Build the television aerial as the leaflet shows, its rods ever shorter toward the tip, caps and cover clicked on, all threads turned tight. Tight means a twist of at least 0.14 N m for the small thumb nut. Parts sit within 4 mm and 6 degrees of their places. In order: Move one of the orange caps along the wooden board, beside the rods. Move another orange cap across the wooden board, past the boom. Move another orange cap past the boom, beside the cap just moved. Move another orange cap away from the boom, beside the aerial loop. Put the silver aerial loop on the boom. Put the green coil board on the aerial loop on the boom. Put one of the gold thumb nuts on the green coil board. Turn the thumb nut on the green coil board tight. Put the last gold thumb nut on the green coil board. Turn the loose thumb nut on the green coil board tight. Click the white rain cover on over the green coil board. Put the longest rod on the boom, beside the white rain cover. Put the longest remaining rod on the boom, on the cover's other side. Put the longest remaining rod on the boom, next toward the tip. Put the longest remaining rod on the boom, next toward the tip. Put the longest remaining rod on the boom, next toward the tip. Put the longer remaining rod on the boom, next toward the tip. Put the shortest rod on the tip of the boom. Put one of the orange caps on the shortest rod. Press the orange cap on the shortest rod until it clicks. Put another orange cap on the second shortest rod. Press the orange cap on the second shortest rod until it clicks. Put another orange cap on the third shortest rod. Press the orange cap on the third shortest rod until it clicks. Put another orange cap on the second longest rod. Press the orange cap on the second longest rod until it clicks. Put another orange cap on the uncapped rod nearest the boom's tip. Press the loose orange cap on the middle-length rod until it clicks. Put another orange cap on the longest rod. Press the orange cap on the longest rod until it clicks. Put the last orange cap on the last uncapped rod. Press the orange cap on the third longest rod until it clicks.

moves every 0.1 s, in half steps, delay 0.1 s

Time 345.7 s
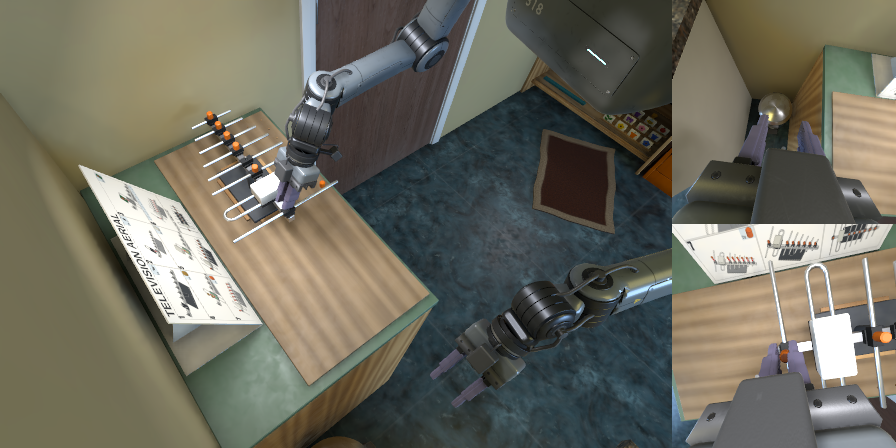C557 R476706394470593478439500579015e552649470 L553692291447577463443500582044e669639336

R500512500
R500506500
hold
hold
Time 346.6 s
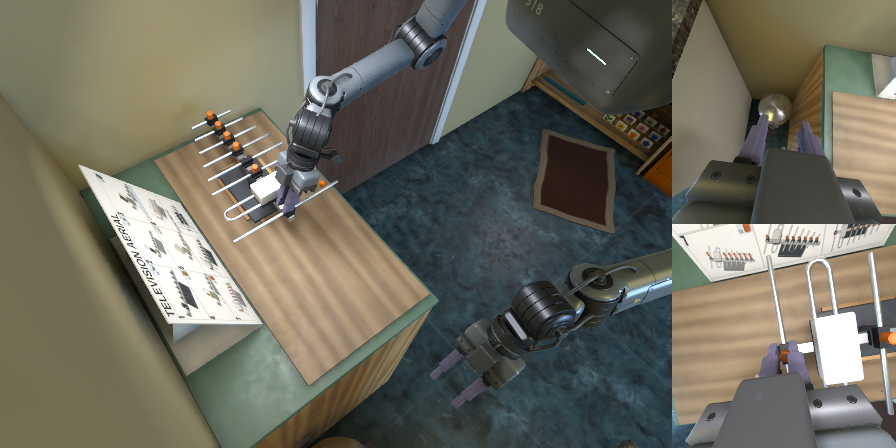C557 R476708394470593477439500579015e551649471 L553692291447577463443500582044e669639336

hold
hold
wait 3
R500484500
R500472500
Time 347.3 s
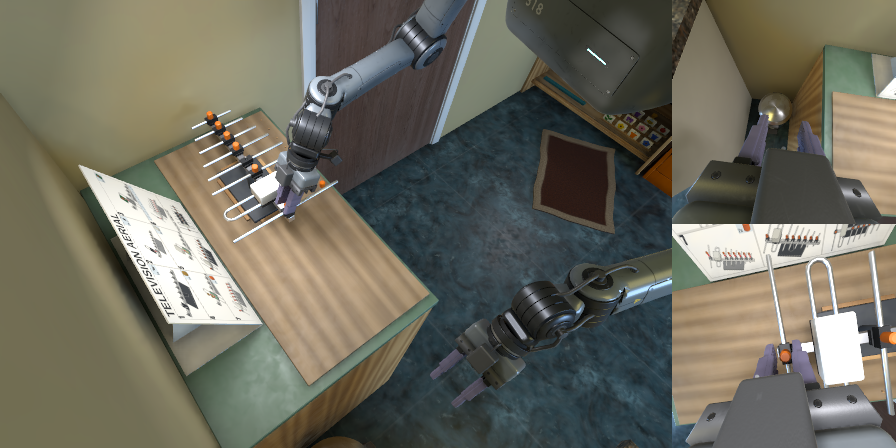C557 R476708394470593477439500579024e552649471 L553692291447577463443500582044e669639336

R500478500504500495500
R501490502508500490500
R501500502514500482500
R505506504519500474476
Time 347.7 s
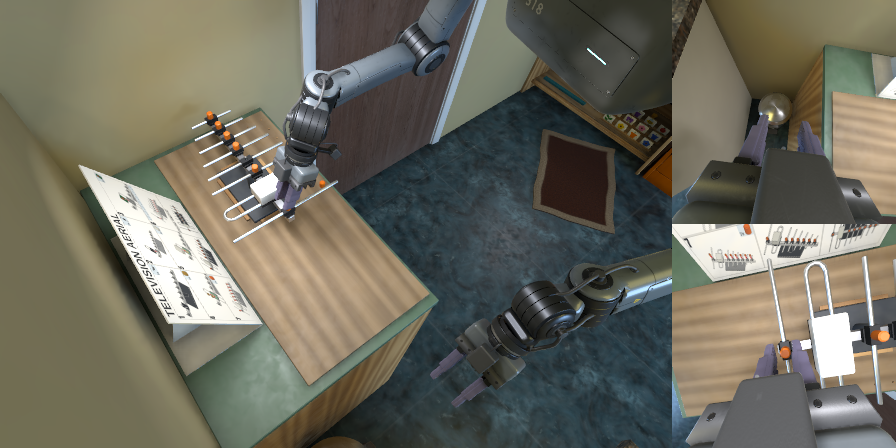C557 R476704395475595482439500579024e552651460 L553692291447577463443500582044e669639336

R506504501521500473500
R507504503523500472500
R507504503519500477500
R504502500512500485500
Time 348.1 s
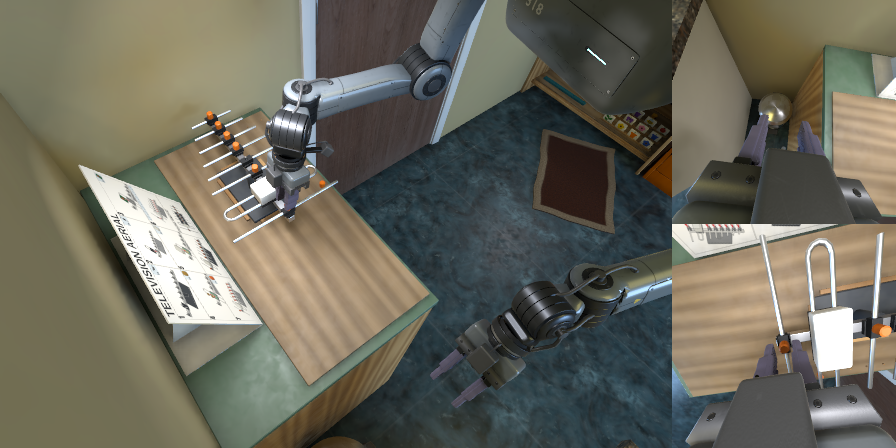C557 R477705395496600496439500579016e550649441 L553692291447577463443500582044e669639336

hold
hold
R500504500
R500508500
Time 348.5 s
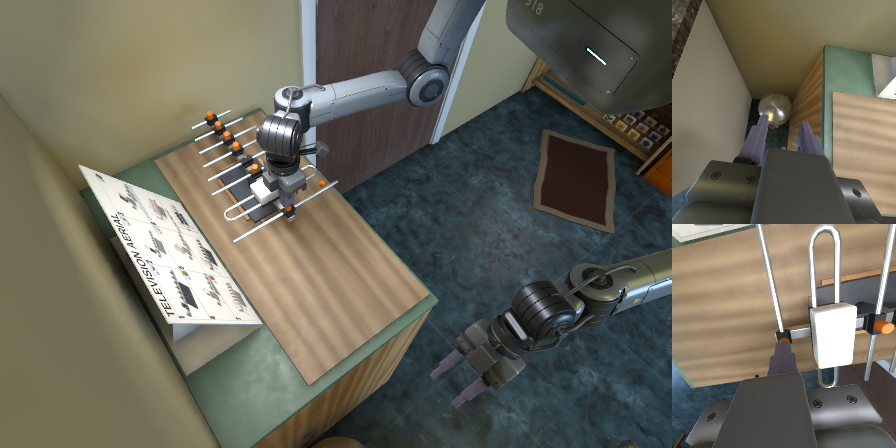C557 R477705396500600500439500579000e548649440 L553692291447577463443500582044e669639336

R500510500
R501510502
hold
hold
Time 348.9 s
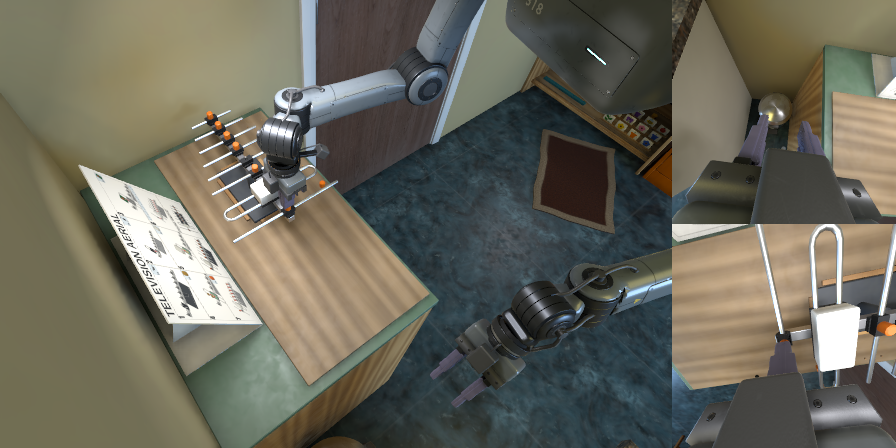C557 R477707396500600500439500579000e548649441 L553692291447577463443500582044e669639336

hold
R499510503
R498516504
R499520506
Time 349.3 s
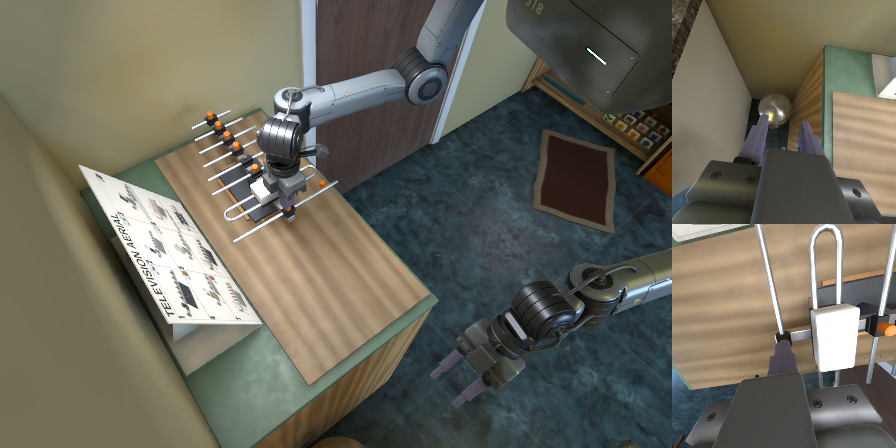C557 R477707396500600500439500579000e548649441 L553692291447577463443500582044e669639336

R497526507
hold
hold
R499520506
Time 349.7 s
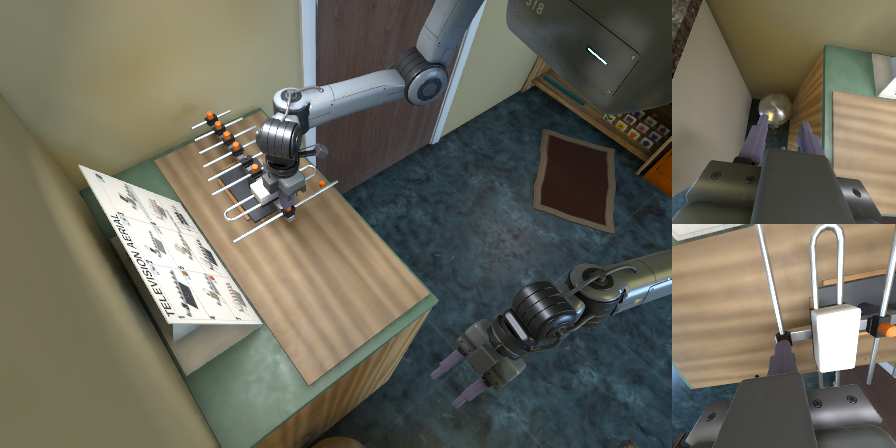C557 R477707396501600500439501579000e548648440 L554692291447577463443500582044e669639336

R499514506
R499508503
R501504502
hold
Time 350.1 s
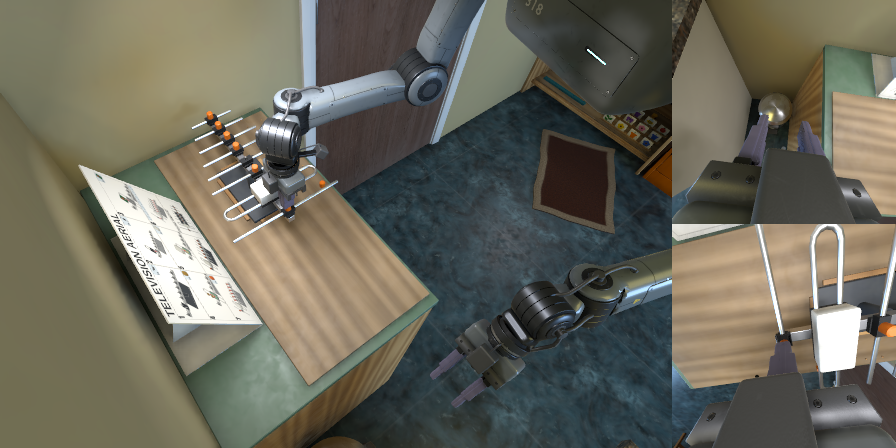C557 R477707396500600500439500579000e548649440 L553692291447577463443500582044e669639336

hold
hold
R499488503
R504474507
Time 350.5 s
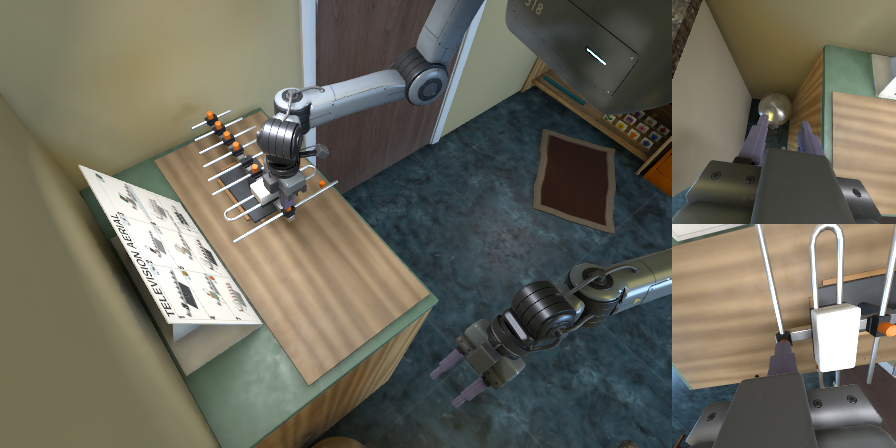C557 R477706396500600500439500579000e549649440 L553692291447577463443500582044e669639336

R515466524496500505500
R527470547492500510528e565512495
R541486571490500514500e580514516
R546498582489500516500
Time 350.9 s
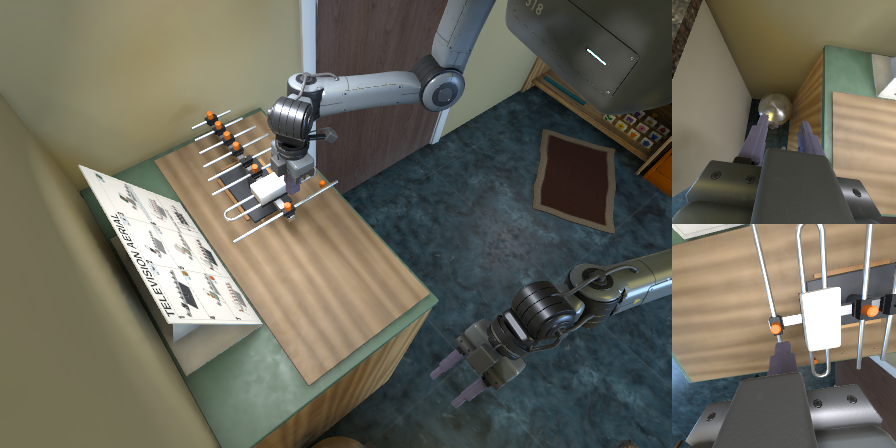C557 R483700405493600494439500579000e562651439 L553692291447577463443500582044e669639336

R548508585487500517500
R547514586487500517500
R547518586487500517500
R546522582486500516500
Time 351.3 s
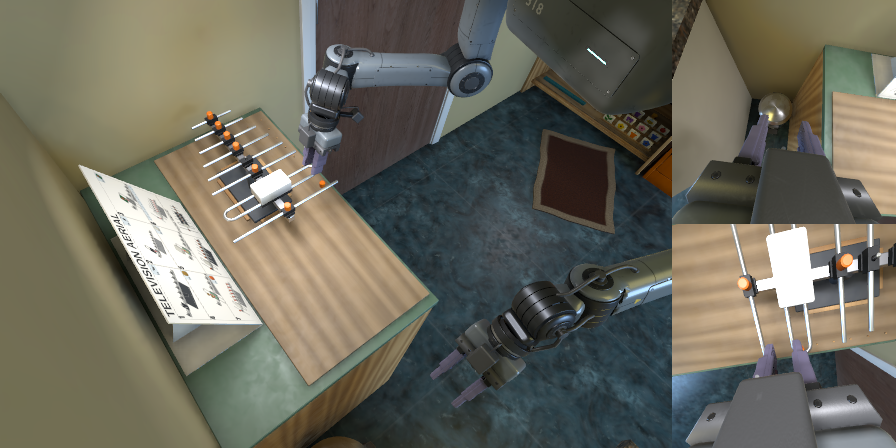C557 R493703424480597485439499579028e580652462 L553692290447577463443500582044e669639336

R544532574488500515500
R536544562488500515500e569448619
R521558538492500510500
R503566512
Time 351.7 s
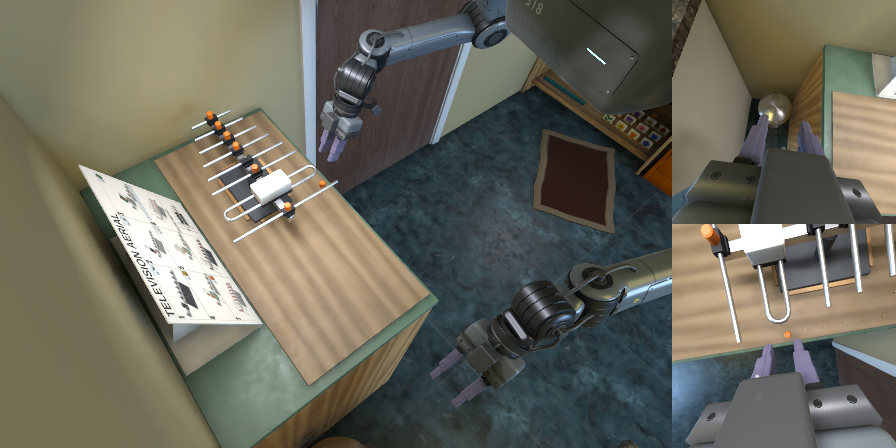C557 R501712438471593477439500579028e593643488 L554692291448577463443500582044e669639336

R481558488
R470546478
R474536481
R484528486
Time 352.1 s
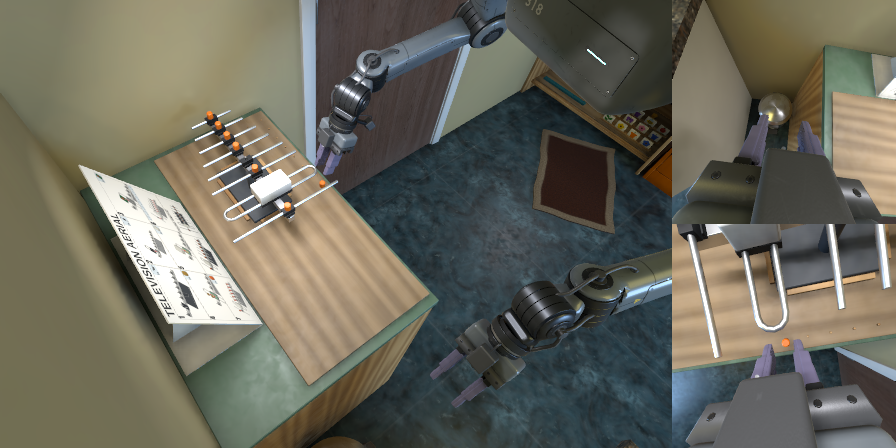C557 R496723434471593477439500579028e587645486 L553692291447577463443500582044e669639336

R494516494
hold
hold
hold
R502514499
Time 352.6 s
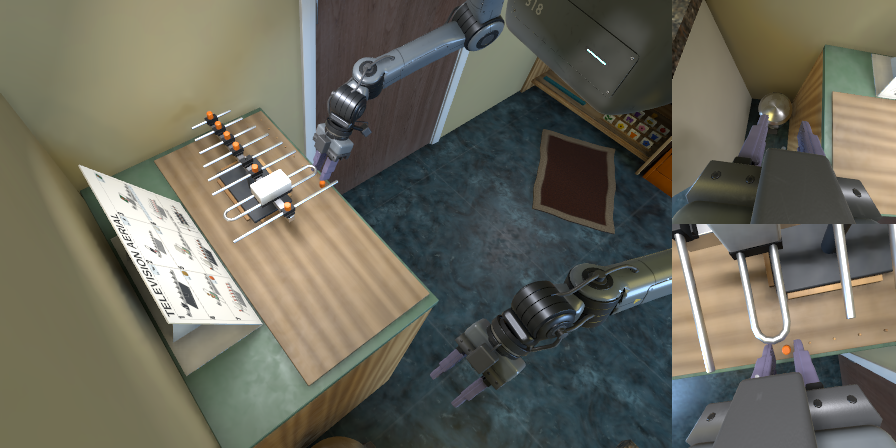C557 R495725433471593477439500579028e586645485 L553692291447577463443500582044e669639336

R500528500
R497536499
R498540501
R500536500
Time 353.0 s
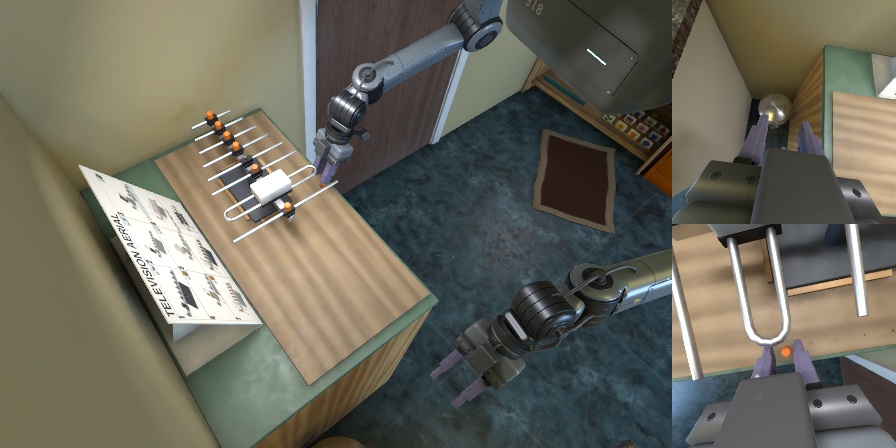C557 R495731433471593477439500579028e584646485 L553692291447577463443500582044e669639336

R500528500
R500516500
R500504500
hold
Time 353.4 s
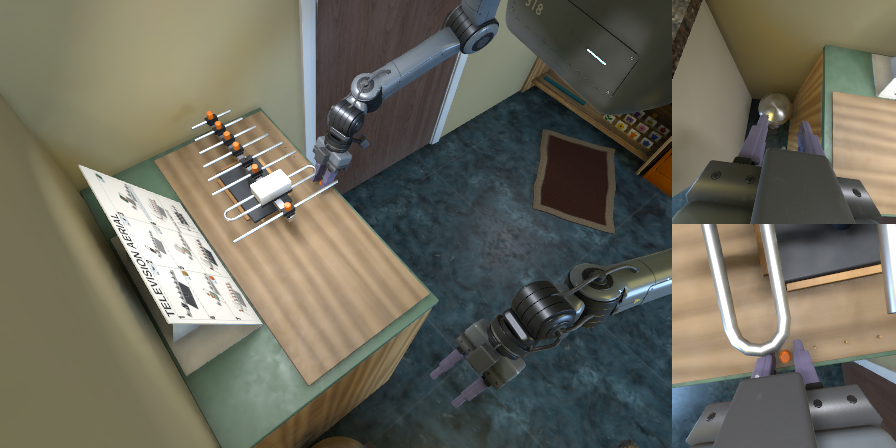C557 R495736433471593477439500579028e582647484 L553692291447577463443500582044e669639336

R500500500500500500472
hold
hold
hold
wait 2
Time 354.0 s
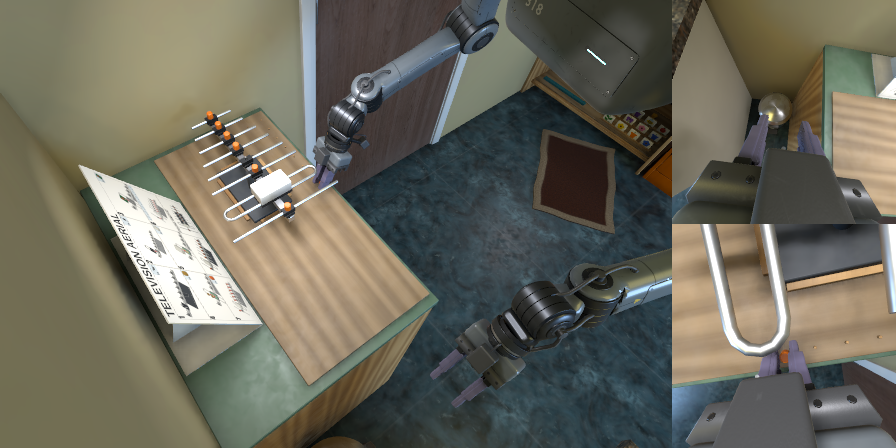C557 R495736433471593477439500579015e582647484 L553692291447577463443500582044e669639336

hold
hold
R500486500
R503468501
R510452508
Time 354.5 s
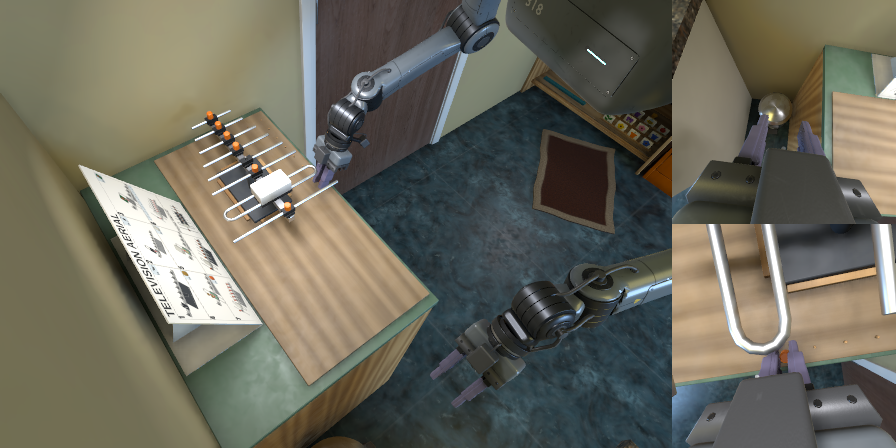C557 R495733433470593477439500579015e584646485 L553692291447577463443500582044e669639336

R518442514
R524444520
R524450520
R513444513
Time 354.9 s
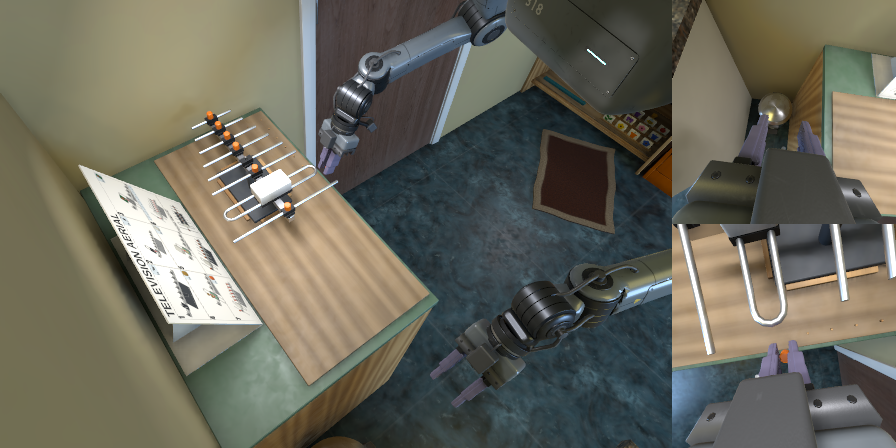C557 R500721437470593477439500579015e591643489 L553692291447577463443500582044e669639336

R490436504
R455442495
R425452490
R408464489
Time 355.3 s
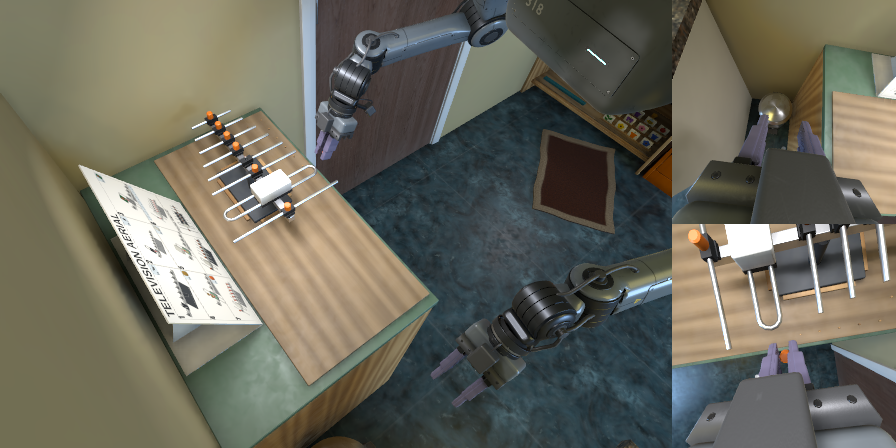C557 R492708437470593477439500579015e585646485 L554692291447577463443500582044e669639336

R402472490
R399478489
R399480489
R399482489
